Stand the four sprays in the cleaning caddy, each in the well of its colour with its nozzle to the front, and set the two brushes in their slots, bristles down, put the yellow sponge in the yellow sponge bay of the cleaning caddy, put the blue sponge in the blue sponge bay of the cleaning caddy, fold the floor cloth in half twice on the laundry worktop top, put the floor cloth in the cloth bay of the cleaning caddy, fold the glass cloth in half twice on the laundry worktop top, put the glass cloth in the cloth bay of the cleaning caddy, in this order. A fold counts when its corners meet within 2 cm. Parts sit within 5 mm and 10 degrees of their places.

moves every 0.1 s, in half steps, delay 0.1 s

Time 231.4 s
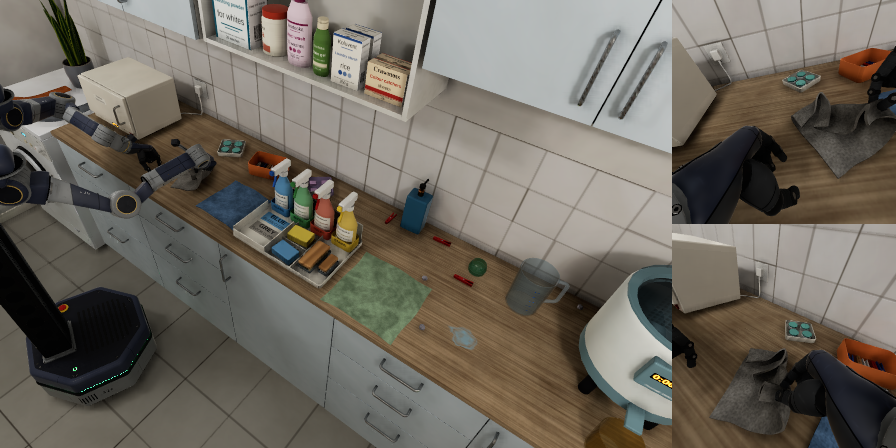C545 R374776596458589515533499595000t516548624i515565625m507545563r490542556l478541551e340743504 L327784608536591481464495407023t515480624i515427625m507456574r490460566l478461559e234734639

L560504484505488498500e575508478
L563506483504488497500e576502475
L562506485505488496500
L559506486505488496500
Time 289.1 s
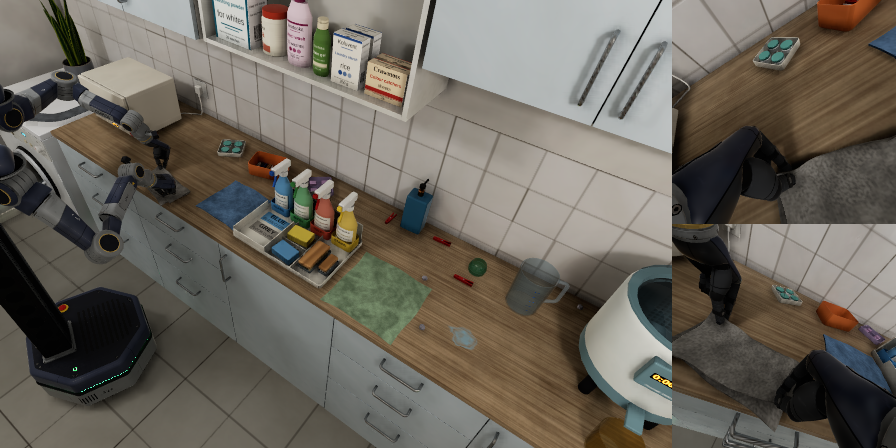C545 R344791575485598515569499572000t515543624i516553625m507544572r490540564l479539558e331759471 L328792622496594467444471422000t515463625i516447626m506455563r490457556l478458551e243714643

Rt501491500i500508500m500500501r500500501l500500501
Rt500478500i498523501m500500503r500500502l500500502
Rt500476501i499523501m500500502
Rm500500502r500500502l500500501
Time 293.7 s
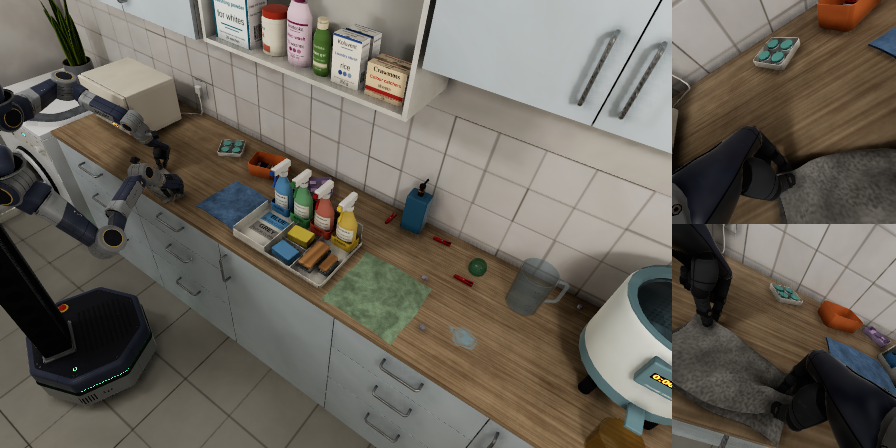C545 R349795581486598516569499572004t515531625i516558626m506544574r490540566l479539559e333758476 L328792622496594467444471422000t515463625i516447626m506455563r490457556l478458551e243714643

Rm500500497r500500497l501500497
Rm500500497r500500497
Rt501513496m500500497l501501497
Rm500500497r500500497
Rm500500497r500500497l500500498
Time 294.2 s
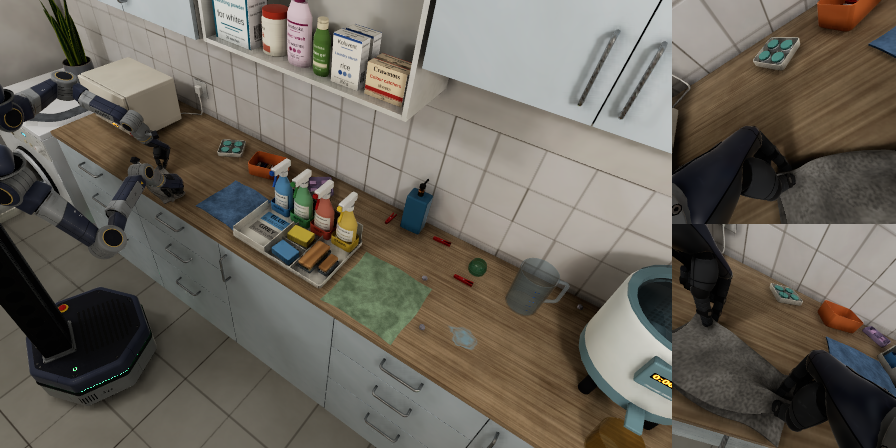C545 R349795581486598516569499572000t515533624i516553625m507544569r491540562l479539556e333758476 L328792622496594467444471422000t515463625i516447626m506455563r490457556l478458551e243714643

Rm500500497l500500498
Rm500500497r499501497l500500498
R497504496m500500497l500501498
R500494500
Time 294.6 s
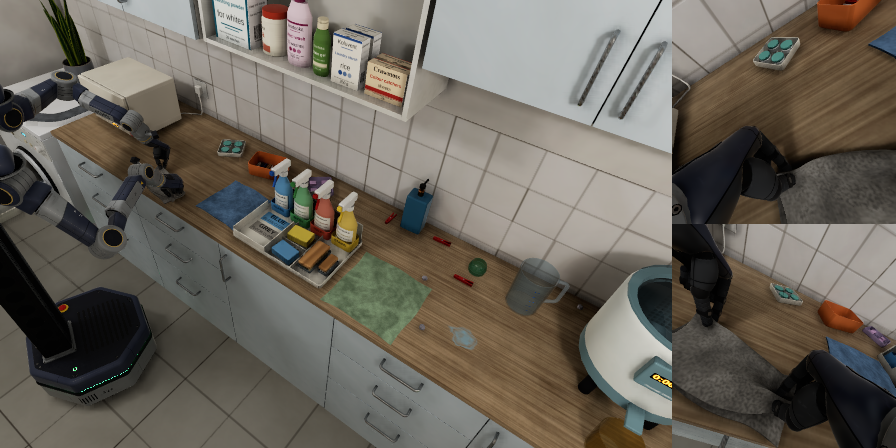C545 R349795581486598516569499572000t515533624i516552625m507544566r491540559l479540553e333758476 L328792622496594467444471422000t515463625i516447626m506455563r490457556l478458551e243714643

R504480505m500501498r500501499l500501499e515484510
R509468509l500501499e520478513
R511462510r500502499e521478516
R511462510e519478515
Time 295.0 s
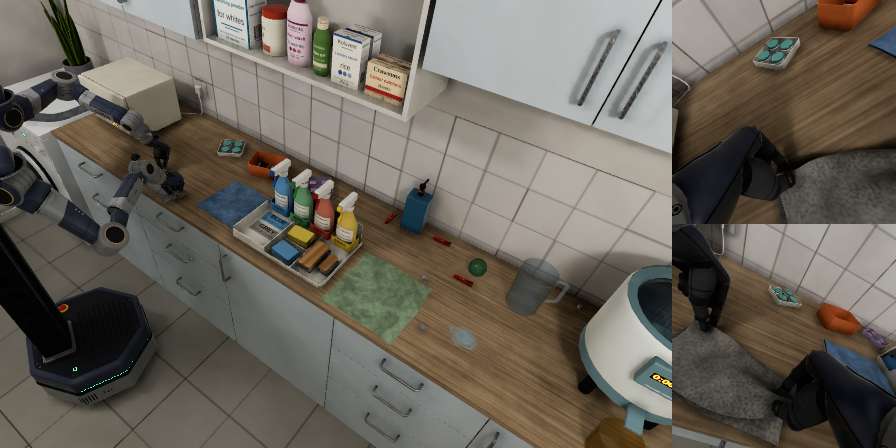C545 R350791582485598515569499572000t515534624i517552625m507545563r490541557l478541552e335755477 L328792622496594467444471422000t515463625i516447626m506455563r490457556l478458551e243714643

R509460509
R510462507r500501499
R507466508
R504478505
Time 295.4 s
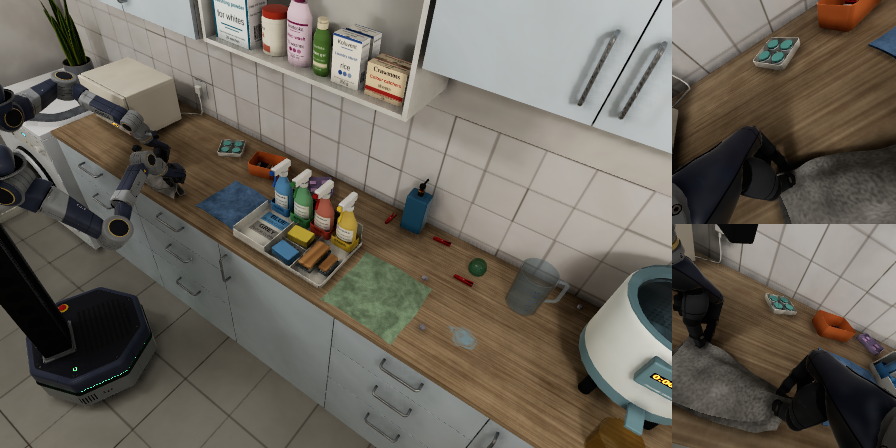C545 R353783584485598515569499572000t515534624i516552625m507545563r490543556l478542551e339751480 L328792622496594467444471422000t515463625i516447626m506455563r490457556l478458551e243714643

R502492501
hold
R499498497
hold
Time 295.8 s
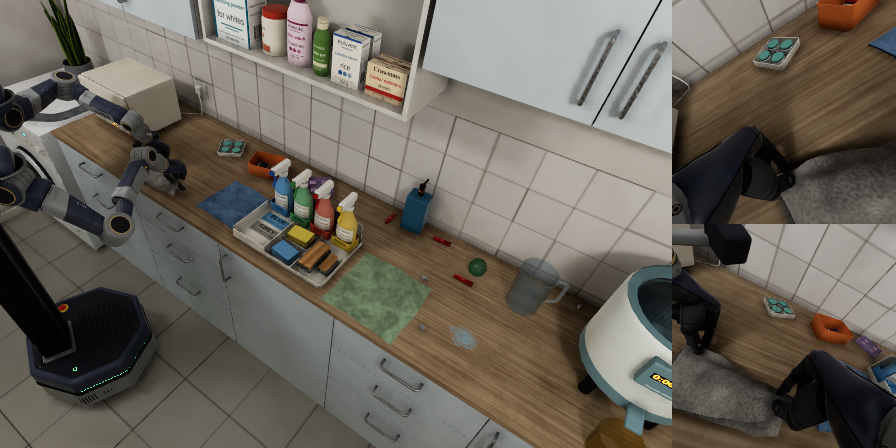C545 R354780585485598515569499572000t515534624i516552625m507545563r490543556l478542551e340749482 L328792622496594467444471422000t515463625i516447626m506455563r490457556l478458551e243714643

hold
R505504507500498500500 L503498504
R513510518500496500500 L506498510
R518512525500494500500 L509500514
R522514527501494498500 L510500515
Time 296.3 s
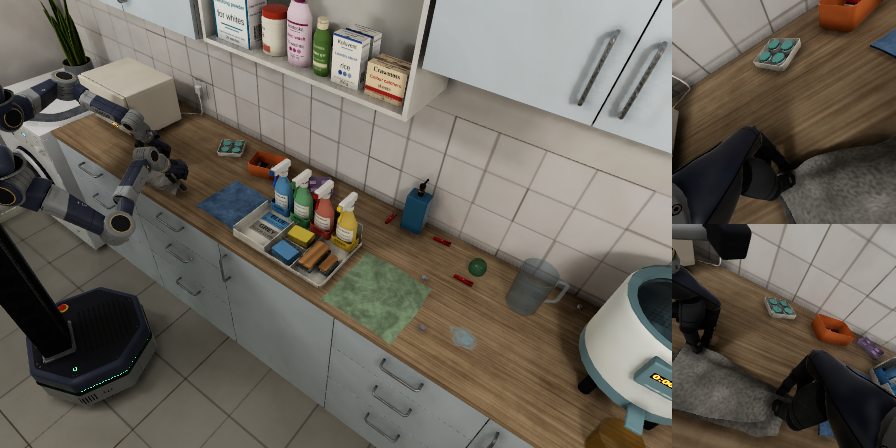C545 R355781587485598515568500573000t515534624i516552625m507545563r490543556l478542551e340749483 L329792623496594467444471422000t515463625i516447626m506455563r490457556l478458551e243714643

R522514527501494498500 L512498515
R521514529500494500500 L512498515
R520514526500494500500e506484528 L510498515
R519516524503494499500e504488522 L512498515
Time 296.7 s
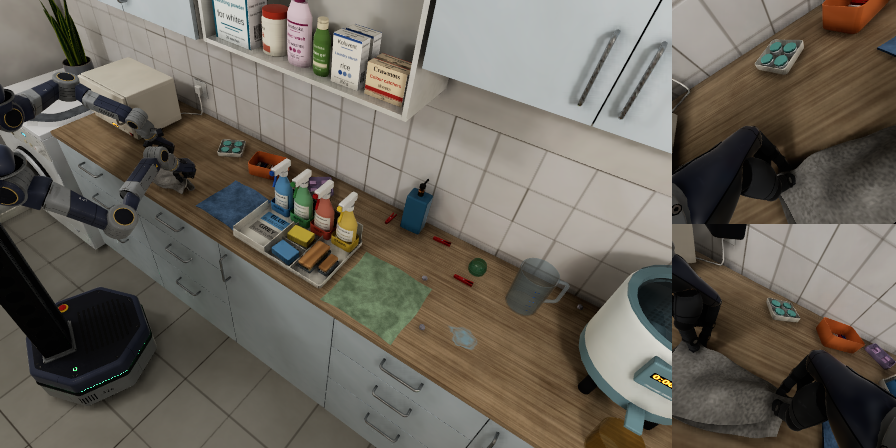C545 R360785594485598513565500576000t515534624i516552625m507545563r490543556l478542551e341747489 L332792627496594467444471422000t515463625i516447626m506455563r490457556l478458551e244715642

R513520518503494499500 L512498515
R508524511500496500500 L510498515
R502524501500496500500 L510498516
R498524495501496498500 L510498515
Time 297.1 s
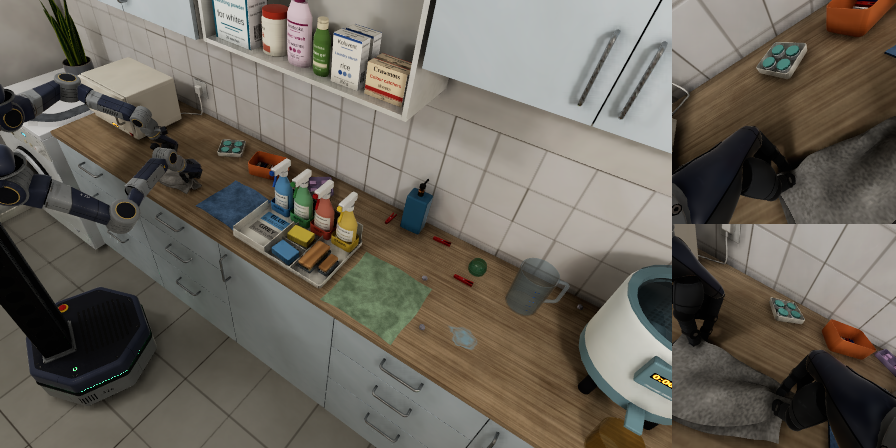C545 R364789599484598513561500579000t516534624i516552625m507545563r490543556l478542551e341746493 L335792631496594467444471422000t515463625i516447626m506455563r490457556l478458551e246715642

R495522493501496498500 L510498512
R495520493 L508498511
R497516492
hold
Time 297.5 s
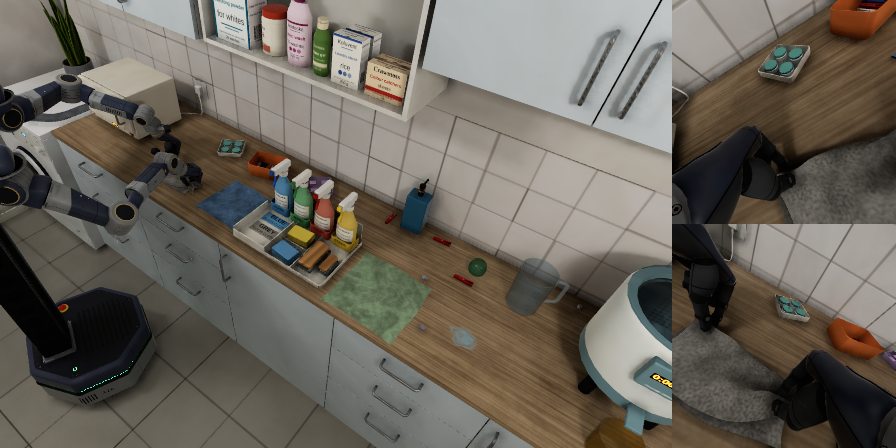C545 R363793598484598513559499581000t516534624i517552625m507545563r490543556l478542551e340748492 L337792634496594467444471422000t515463625i516447626m506455563r490457556l478458551e248716641

L498500499
hold
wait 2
R497504492t501510497i502490496r500500501
R496504491t500500499i500503499m500499505r500499504l501498502
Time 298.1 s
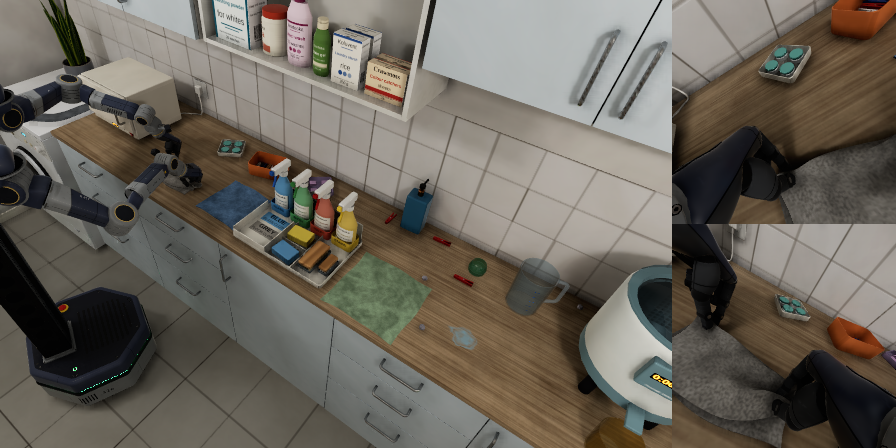C545 R363794598484598514559498581000t516534624i517552625m507545563r490543556l478542551e340748492 L337792635496594467444471422000t515463625i516447626m506455563r490457556l478458551e248716641

R496506491t500488500i499519501m500499509r500497509l501498505
R494504490t499484500i498522500m500499506r500499506l501498508
R494502490t499482501i498522500m500500503r500499503l500499506
R496502491t499486501i499516499m500500502r500500502
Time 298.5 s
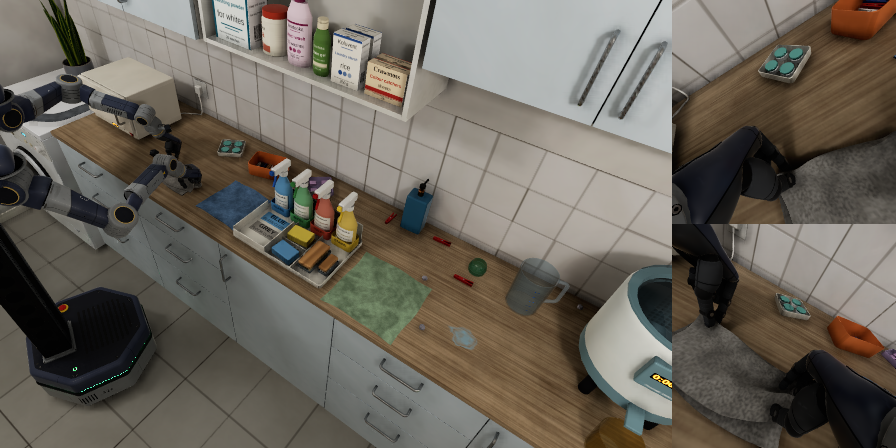C545 R362794597484598513559499581016t516524624i516569626m507544570r490541563l479539557e340749491 L337792635496594467444471422000t515463625i516447626m506455563r490457556l478458551e248716641

R497502492t499490501i499511499m500500504
R495502493t500492500r500500502l500500501 L499498497
R493502492t499494500r500500502
R493502492t500505500i500498501
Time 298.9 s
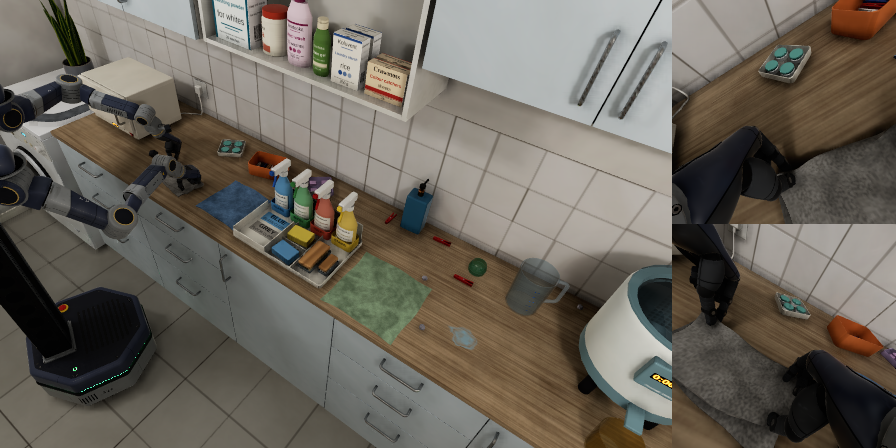C545 R362795596484598513559499581031t515516624i515581624m507544574r490541565l479539559e339749490 L337792635496594467444471422000t515463625i516447626m506455563r490457556l478458551e248716641

R493502492t500513499i501490500m500500498r500500499l500501498
R493502492t501517498i502485499m500500497r500500497l501500497
R495502493t501514498m500500497l501501497
R495500493m500500497r500500497l501501497
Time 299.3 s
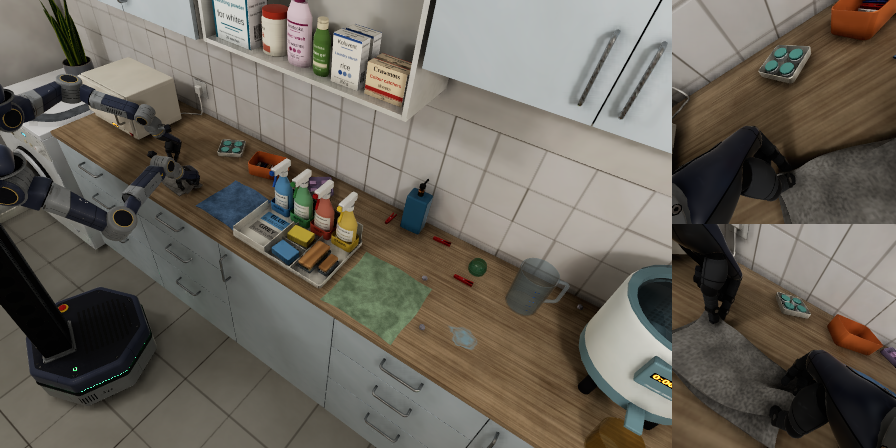C545 R361795594484598513559499581014t516528623i516571624m507544572r490540564l479539558e339750489 L337792635496594467444471422000t515463625i516447626m506455563r490457556l478458551e248716641

Rt500503500i500498500m500500497r500500497
Rt499500501i499500501m500500497l500500498
Rt499498501i499501501m500500497r500500497l500500498
Rr499501498
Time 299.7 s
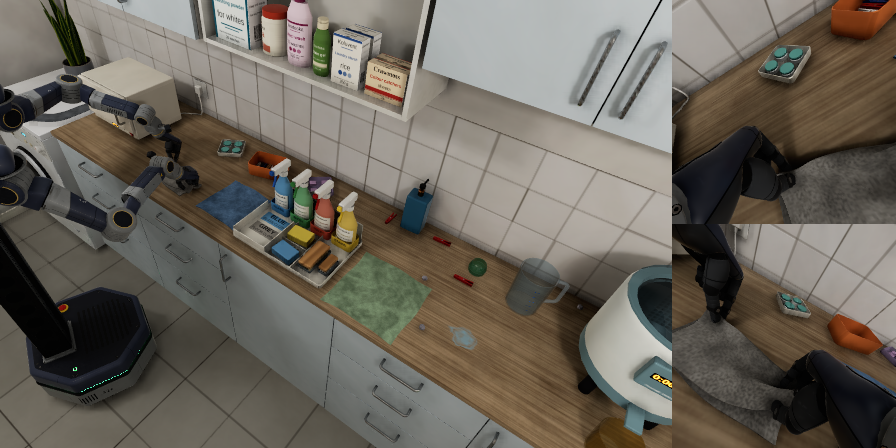C545 R360795594484598513559499581009t516532623i516569625m507544568r490540561l479540555e339750488 L337792635496594467444471422000t515463625i516447626m506455563r490457556l478458551e248716641

Rt499499501m499500500r499501500l500500501
Rt499499501m500500502r500500502
R499500497503500499500t499500500i500499500m500500503r500500503l500499503
R497500496510500494500t500505499i500495499m500500502l500500501
R497498494519500485500t501510497i501490498m500500499r500501499l500500499e485524468
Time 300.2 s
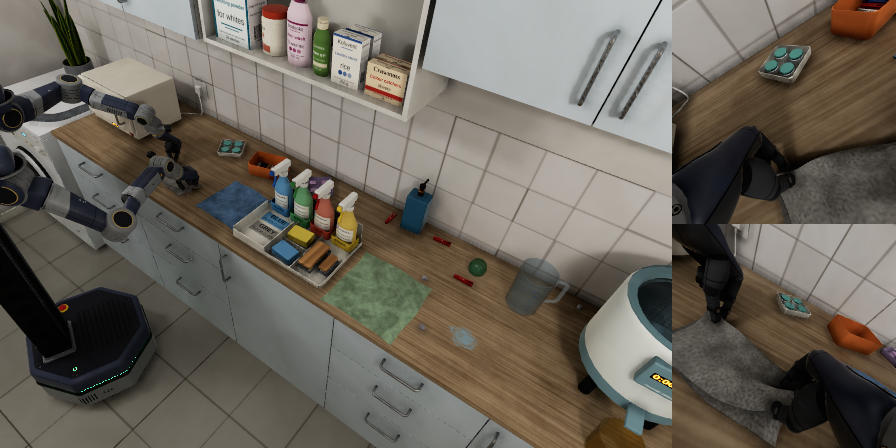C545 R360795594484598514559498581010t516531624i516569625m506544569r490541561l479540555e339751488 L337792635496594467444471422000t515463625i516447626m506455563r490457556l478458551e248716641

R495496493526500480500t501511497i501490497m500500497r500500497l501501498 Le507492499
R491496491531500480500i501492498r500500497l501501498
R488496489521502486500t500505499m500500497r500501497l501501498
R484496487510504494500m500500497r500501497l500501498
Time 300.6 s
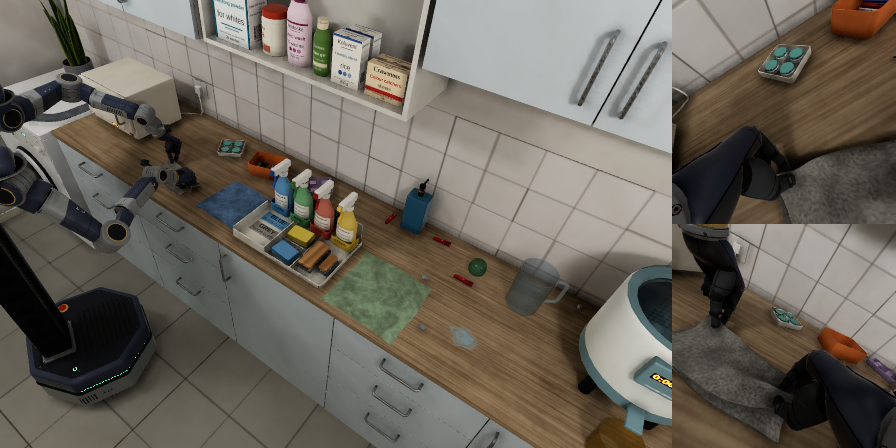C545 R360794593497595531557476578000t516539622i516562623m506544567r490541560l479541554e333758479 L337792635496594467444471422000t515463625i516447626m506455563r490457556l478458551e248715641

R482498486504504497500l500500498
R482498486501504498500t499501500i500498500m500501498r499501498l500501498
R483498484500504500500t499499501i499499501l500500499
R482500484500504500500t499497501i499501501m500501501r500500501l500500501
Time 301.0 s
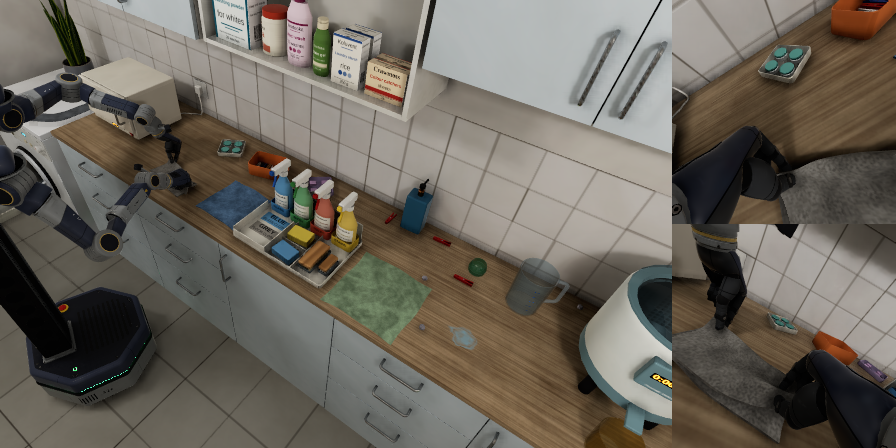C545 R357794591501594535559471576000t516540622i516562624m506544564r490542557l478541552e327763476 L337792635496594467444471422000t515463625i516447626m506455563r490457556l478458551e248715641

R483500484500504500500m500500503r500499502
R486500488500504500500t500499501m500499504r500499503l501499503
R492498494t500499501m500499504r500499503l501499503
R497498496t500498501m500500504r500499504l501499503
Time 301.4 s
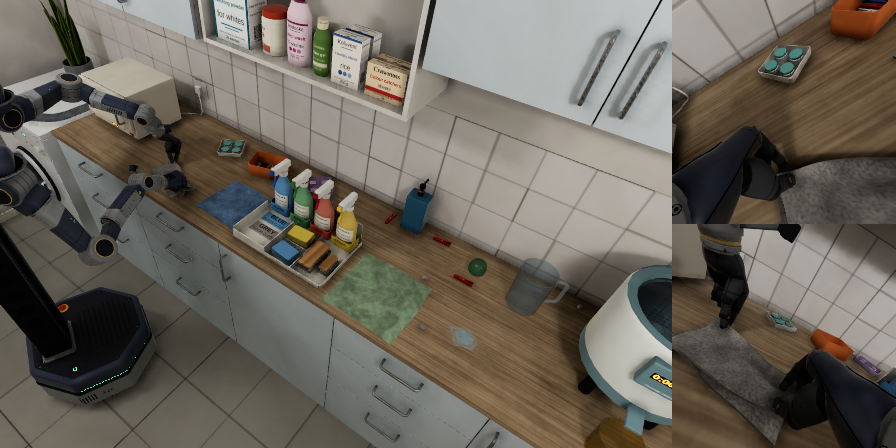C545 R353794588502594535561471574001t515537623i515564625m507544566r490541558l478541553e323767474 L337792635496594467444471422000t515463625i516447626m506455563r490457556l478458551e248715641

Ri500501500l500499503
Rm500500503r500500503
hold
Rm500500502l500500501
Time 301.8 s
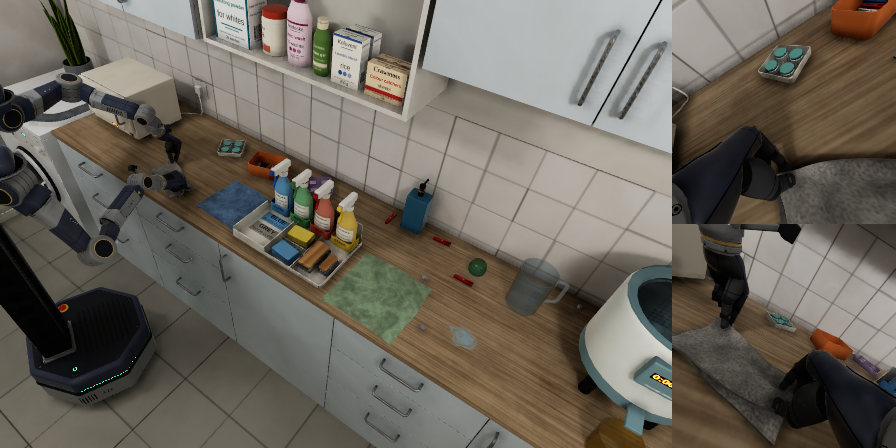C545 R353794588502594535561471574002t516537624i515565625m507544570r490541563l478540557e322767474 L337792635496594467444471422000t515463625i516447626m506455563r490457556l478458551e248715641

Rt499498500r500500501
Rt499494501i500501500m500500502l501500501
Rt499488501i499506500r500500502l501500501
Rt500484501i500508500m500500502l500500501
Rt500485500i500507500l500500501
Rt499486500
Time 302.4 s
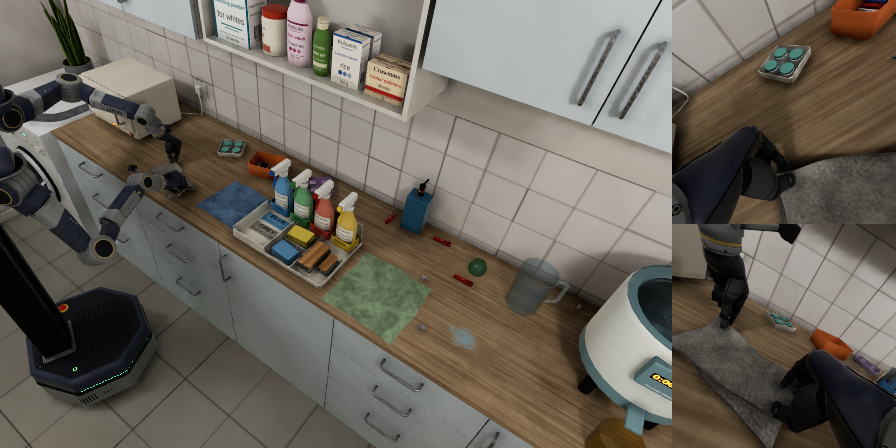C545 R353793588502594535561471574009t515531624i515569625m507543573r490541565l479539558e323767474 L337792635496594467444471422000t515463625i516447626m506455563r490457556l478458551e248715641

Rt499488500
Rt499489500
Rt498490501
Rt498491501
